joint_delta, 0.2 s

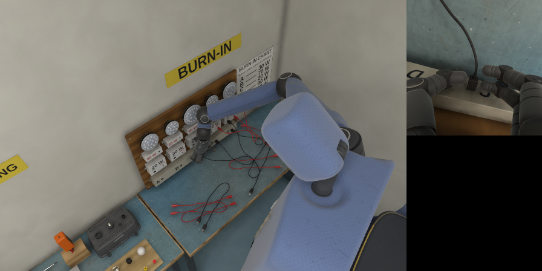R joints 65 51 -91 91 -62 -26 33, 782 -397 59, 20 -6 -98, -2 100 -6, 23, tips 0 -24 158, 15 22 160, -15 22 160. Torso joints 921. Base. Camera 8 395 1424, 47 -50 -73, -78 -61 -8

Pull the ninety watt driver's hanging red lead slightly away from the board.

R498513502532492490517499t500500500i500500500m500500500
